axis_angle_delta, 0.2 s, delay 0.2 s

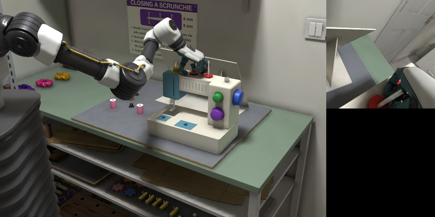R 421 -662 1055, 9 -2 -100, 1 -100 2, 32, tips 15 13 108, 16 77 107, 6 43 74, -10 40 66, -21 39 59. Base. Camera -1001 -657 1570, 90 8 -42, 8 -100 -2

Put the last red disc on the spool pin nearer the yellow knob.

position: 0.1 0.0 2.4; rotation: -0.94 0.27 -0.19 0.1; gripper: 3.0; thumb: 0.1 0.2 -0.1; index: 0.0 0.0 0.0; middle: 0.0 0.0 0.0; ring: 0.0 0.0 0.0; little: 0.0 0.0 0.0
base: 0.0 0.0 0.0
